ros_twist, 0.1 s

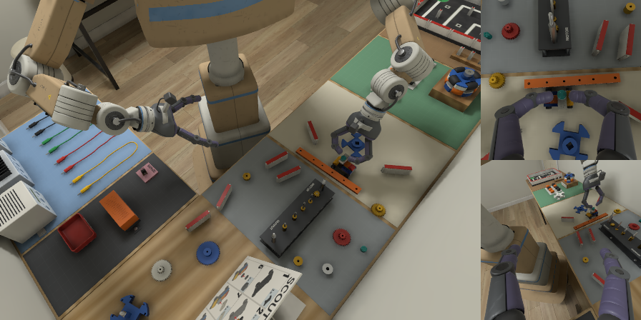R 304 -116 240, -15 82 -55, 98 8 -16, 126, tips 0 -74 146, 0 74 147. L 434 250 72, 24 -43 -87, -87 -49 0, 22, tips 0 20 130, 0 -19 130. Base. Camera 830 -109 865, -52 7 -85, 26 96 -8

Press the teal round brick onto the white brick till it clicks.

right_twist: {linear: {x: 0.000, y: 0.000, z: 0.000}, angular: {x: 0.00, y: 0.00, z: 0.00}}
right_gripper: {position: 0.126}
right_thumb: {thumb_x: 0.000, thumb_y: 0.000, thumb_z: 0.000}
right_index: {index_x: 0.000, index_y: 0.000, index_z: 0.000}
left_twist: {linear: {x: 0.000, y: 0.000, z: 0.000}, angular: {x: 0.00, y: 0.00, z: 0.00}}
left_gripper: {position: 0.023}
left_thumb: {thumb_x: 0.000, thumb_y: 0.000, thumb_z: 0.000}
left_index: {index_x: 0.000, index_y: 0.000, index_z: 0.000}
cmd_vel: {linear: {x: 0.000, y: 0.000}, angular: {z: 0.00}}
